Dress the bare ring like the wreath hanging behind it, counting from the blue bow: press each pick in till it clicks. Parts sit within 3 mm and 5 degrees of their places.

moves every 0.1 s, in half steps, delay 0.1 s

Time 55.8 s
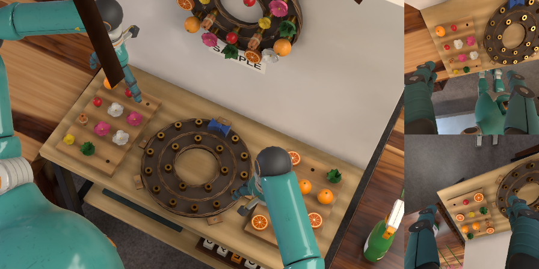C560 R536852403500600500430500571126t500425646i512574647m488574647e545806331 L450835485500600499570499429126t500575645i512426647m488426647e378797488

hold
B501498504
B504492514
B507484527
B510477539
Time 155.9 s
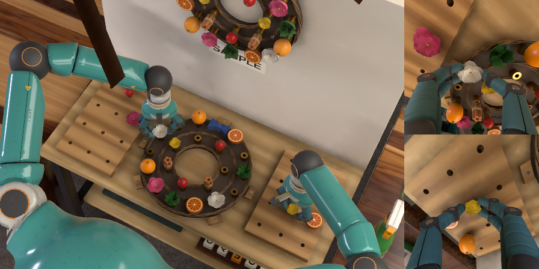C560 R561893424500600500448500585020t500481645i512518646m488518646e581818354 L475892482500600500600500502029t500523645i512476646m488477646e404810479

Rt500510497i500492498m500493498 L498524500499500502500
Rt500514494i500489496m500489496
Rt500512495m500491497 L496516501t500474488
R500498502t500510496i500491497 L496508501t500480492i500516495m500515495
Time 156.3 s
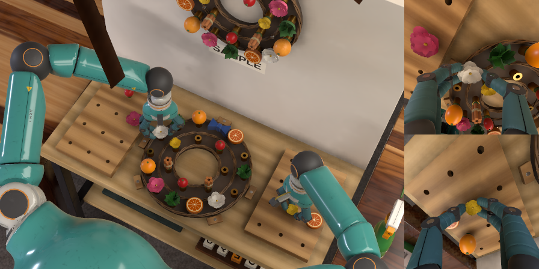C560 R561893424500600500448500585017t500483644i512517646m488517646e581818355 L475892482500600500600500502029t500523644i512476646m488477646e404810479

R500486502t500509497m500492498 L496504501t500493498i500506499m500505499
R500468500i500492498 L496502501t500501500i500499500m500499500
R500438500t500508497m500493498e494478491 L496494501t500502500i500498500m500498500
R497416503i500493498e492472492 L498482500t500502500i500496500m500497500
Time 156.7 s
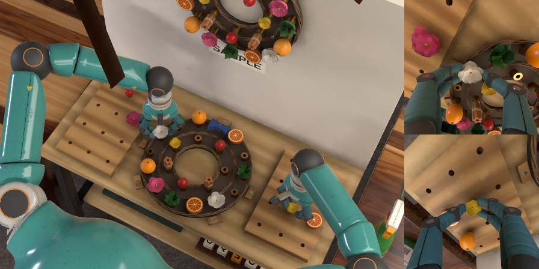C560 R561888424500600500448500585017t500482645i512517646m488517646e580816353 L475892482499600499600501502032t500526645i512476646m488476646e404810479

R481416513t500507498m500494498e490472509 L500452500i500497500
R461434526t500506498i500494498m500495498 L497428503i500499501m500499501e486466485
R443462542500500500500 L487432520t500496499i500504500m500503500
R431488553t500506498i500495498m500496499 L475452539t500490498i500509499m500508499
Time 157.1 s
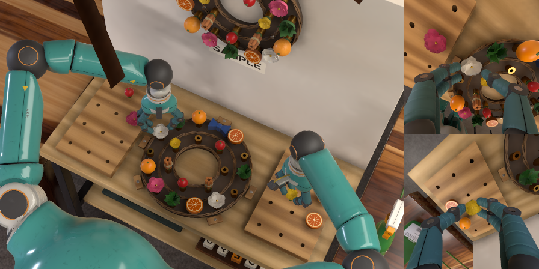C560 R555872428500600500448499585018t500482645i512517646m488517646e577810359 L474881483500600500600500502036t500527645i512473646m488474646e401805477

R428500558500500502500 L463476557t500499500i500501500m500501500
R428502556502500501500t500505498e475486572 L454492570t500503502m500498501
R427502554e470484570 L451500575m500496501
R427500554e467488571 L451500575t500503501
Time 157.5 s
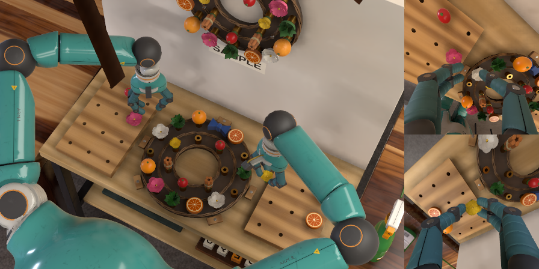C560 R539871440499600501448499585018t500482645i512517646m488517646e572807375 L465876496500600499600500502031t500524645i512476646m488476646e393806477

R428502556500500502500e463494574 L451502575
R430502555t500507498m500495498e462494568 L453500572501500498500
R441508544502500501500i500494498e466498554 L460508560
R457516532 L470518545
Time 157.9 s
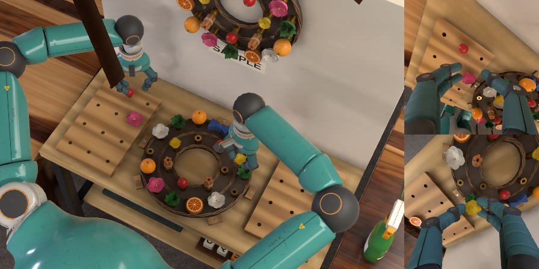C560 R523872452499600501448498585018t500482645i512517646m488517646e563806390 L454877512501600499600499503034t500526646i512475646m488475647e388810478

R477524516 L486524524
R493528506 L498528507
R500524500 L502522500
R502512500 L502512500
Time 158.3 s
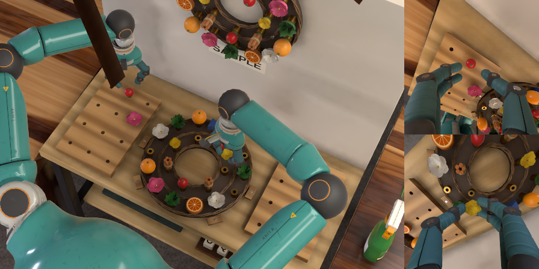C560 R519877455498600502448497586018t500482645i512517646m488517646e562809394 L451882516500600500600500502034t500526646i512475646m488475647e388812479

R502504500
R500502500 L500502498
hold
hold
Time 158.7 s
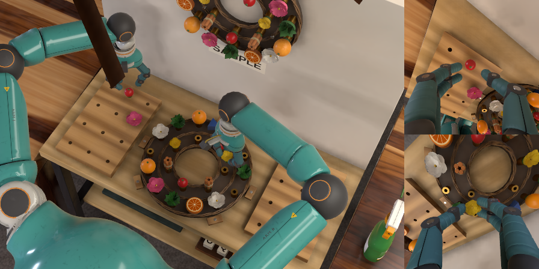C560 R519878455498600502448497585018t500482645i512517646m488517646e562809394 L451883516500600500600500502034t500526646i512475646m488475647e388812479

R499518496 L498516500t500499500
R496536493500500502500 L498532499500500502500i500501500m500501500
R497542497t500506498i500495499m500496499 L498538500
R500538500t500509497i500493498m500494498 L500534500t500496500i500503500m500504500
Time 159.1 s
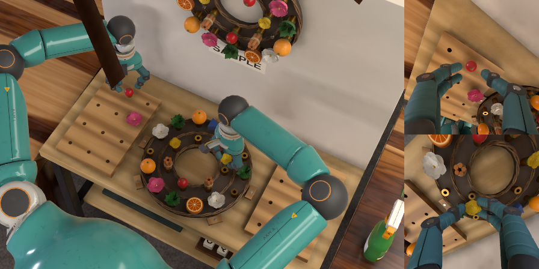C560 R519883454498600502448497585018t500482645i512517646m488517646e563812394 L451887516500600500600500502033t500526646i512475646m488475647e388814480

R500532500t500516494i500488496m500488496e498506507 L500526500t500495500i500504500m500505500
R500526500t500522490i500483493m500483493e497502505 L502518500t500495500i500504500m500505500
R498524500e500510506 L500510500t500496500i500504500m500505500
R500526500t500520491 L500506500t500497500i500504500
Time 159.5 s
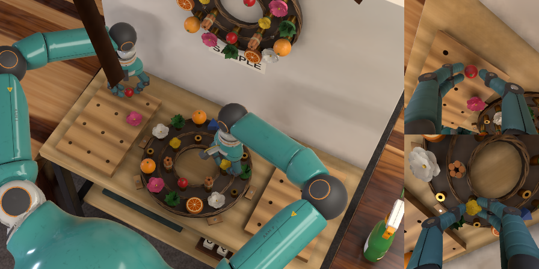C560 R519890455498600502448497585016t500483645i512517646m488516646e563814395 L451893516499600500600501503024t500521646i512479646m488480647e388816480

R500524500t500519491m500484494 Lt500495498i500503499m500504499
R500526500i500484494 Lt500489496i500507498m500508497
R500526500 Lt500490496i500506498m500507497
Rt500521491i500483494m500483494 Lt500492498m500506498
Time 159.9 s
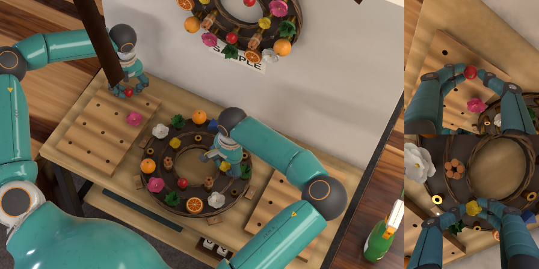C560 R518892455498600503448496585015t500483644i512516645m488516645e564815396 L451893516500600500600500502018t500517645i512482646m488483646e388816480

R500516498t500524489i500481493m500481493 Lt500494498
R500510498t500519492i500485495m500485495 L500500502
R500506500t500506498i500495499m500495499 L500488502i500505499m500505499
R500502500t500499500i500501500m500501500 L500468500i500504499
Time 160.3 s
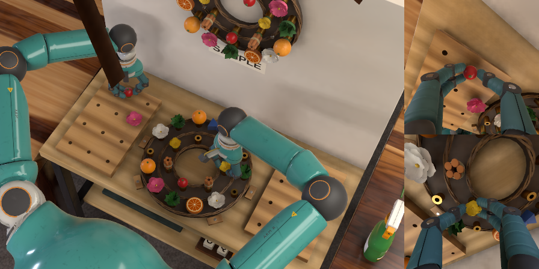C560 R519892455498600503448496585016t500483644i512516646m488516646e564815396 L451893516499600500600501502018t500517645i512482646m488483646e388816480

R500496498t500498500i500502500m500502500 L500438500t500495498e499470490
R500484498t500497500i500503500m500503500 L501416498
R500452500 L514414482498502500500
R506426499500498500500t500497500i500503500m500502500e496466485 L526432464498504500500t500495499m500504499
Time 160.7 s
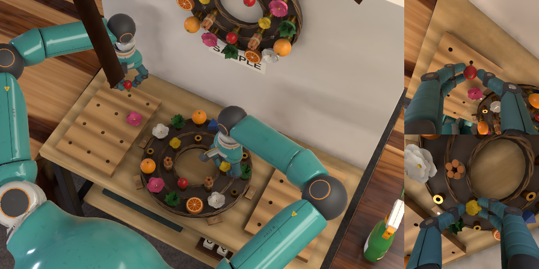C560 R518889455497600502448497585022t500480644i512519646m488519646e563813395 L451878516500600500600500502018t500517645i512482646m488483646e388809478

R524430490500494500500t500497501i500505500m500504500e505468472 L539462451500506500500
R549450481500492498500t500495501i500505500m500505500e519482460 L549488442500506502500
R574474475498488499500t500491501i500509500m500510500e531500451 L557500440500506502500t500496498i500503499
R590492471498486499500t500491500e535510445 L557502442500506500500
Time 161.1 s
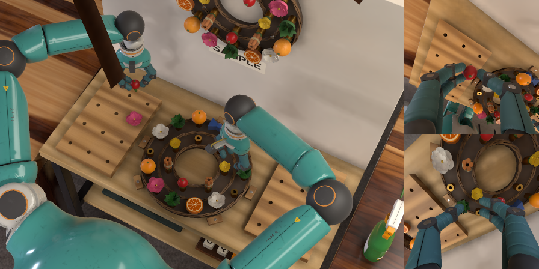C560 R526876452498600502444497583030t500476645i512524646m488523646e567809386 L461871504499600500600501498018t500518645i512482646m488482647e394805477

R595502467498486500500t500494500i500506500e536512439 L556502446498506500500t500497499m500503499
R595500467500486500500e532510438 L559500450498506500500t500496499
R595500467500486498500e527512444 L562500453500506500500t500495499m500504499
R595500467500486498500e522512449 L563500455500506500500
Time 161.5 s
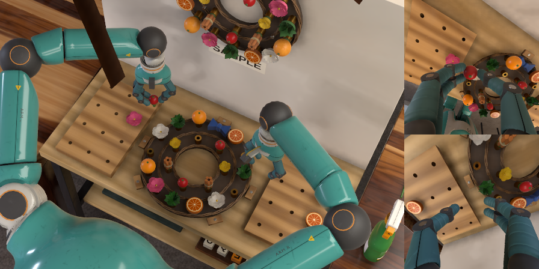C560 R547876445498600501435498576045t500469645i512531646m488531646e574811373 L474871493499600499600501493019t500518645i512482646m488482646e404804476

R593500468500486498500e519512452 L564500461500506500500t500494498i500504499m500505498
R593500468500486498500e515510455 L567502464500506500500
R593502468498486499500 L570502466500506498500t500495498
R591502468498488499500 L568502468500506498500m500504499
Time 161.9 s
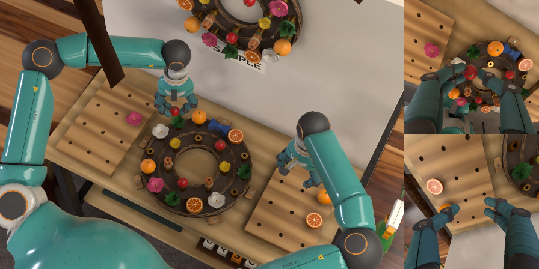C560 R567876438499600501428499569045t500469645i512531646m488531646e578814363 L489871485498600500599501489018t500518645i512482646m488483646e418804474

R576508474500488498500 L556508475500504500500t500496499
R557516481500488498500 L541516483500504500500t500495499
R529524491 L523524492
R508528498 L508528498
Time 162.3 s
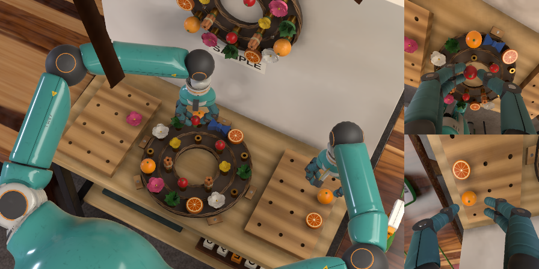C560 R582878433499600499422500562045t500469645i512531646m488531646e580817359 L500874480499600499599501485019t500518645i512482646m488483646e427806473

R500522500 L500522500t500496498i500503499
R500512500 L498512500i500502499m500503499
R500504500 Lt500497499i500502500
L500502500t500496499
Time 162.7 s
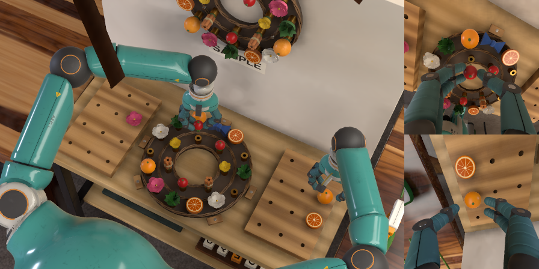C560 R583882432499600499422500562045t500469645i512531646m488531646e580818359 L500878480499600499599501485019t500518645i512482646m488483646e427808473

Lt500494498i500504499m500505499
Lt500495499m500504499
R500502500 L500502500t500497499i500503499m500503499
R498510500 L499518502500500502500i500502499
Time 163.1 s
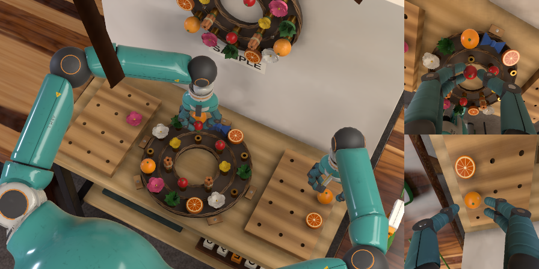C560 R582882433500600499422500562045t500469645i512531646m488531646e580818359 L500878480499600499599501485019t500518645i512482646m488483647e427808473

R499520502 L499536502m500502499e511510501
R499528502 L500542502
R500532500t500503500i500496500m500497500 L500536502t500496498i500503499m500503499
R500526500t500504500m500496500e500502500 L500532502t500491497i500507498m500507498
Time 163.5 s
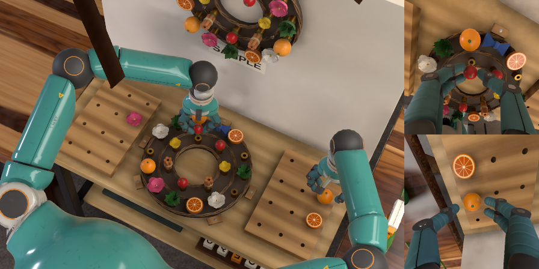C560 R582887433500600499422500562045t500469645i512531646m488531646e581820359 L500885480498600500599502485019t500518645i512481646m488482646e429811474

R500518500t500504500i500496500e499498504 L500526500t500486494i500511496m500512496
R498510500t500504500i500496500m500496500 L500526500t500483493i500514495m500514495
R500508500t500500501i500500501m500501500 L500524500
Rt500507498i500495499m500495499 L500526502
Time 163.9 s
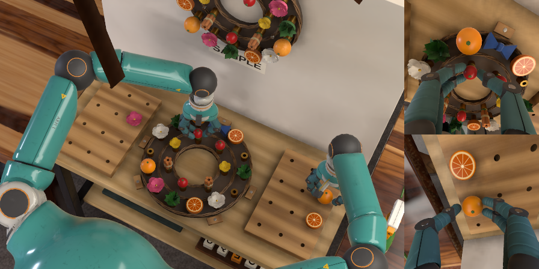C560 R582891433500600499422500562035t500473645i512526646m488526646e580820360 L500891480498600500599502485016t500517645i512483646m488484646e430813475

Rt500502500i500498500m500498500 L498526500t500483493m500513495
Rt500506499i500495499m500496500 L498526500t500481492i500515495m500515495
Rt500511497i500491498m500492499 Lt500478489i500516494m500517493
Rt500515495i500489497m500490497 L496516501t500477489i500517494m500518493
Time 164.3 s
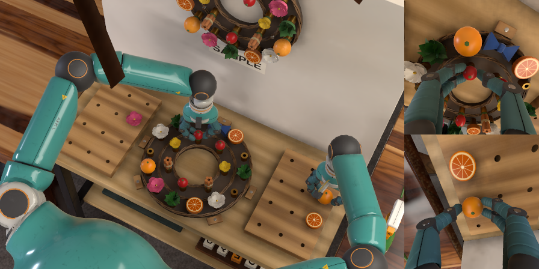C560 R582891432500600500422500562032t500476645i512524646m488525646e580820360 L500892480499600500599501485015t500516644i512483645m488484646e430814475

R500498502t500511496i500491497m500492497 L496508501t500483492i500513495m500514495
R500486502t500509497i500491498m500492498 L496504501t500494498i500505499m500505499
R500468500t500508498i500493499m500493499 L498502500t500501500i500499500m500499500
R500438500t500507498m500494499 L498496500t500502500i500498500m500498500
